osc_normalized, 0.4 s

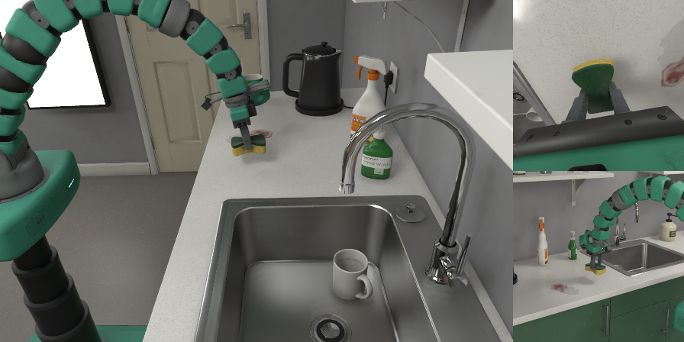R 627 194 987, 16 2 -99, -15 99 0, 37. Camera 734 -831 1514, -7 85 -52, 100 5 -6

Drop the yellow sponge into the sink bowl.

[0.208, -0.510, -0.001, 0.005, -0.006, -0.099, 0.41]
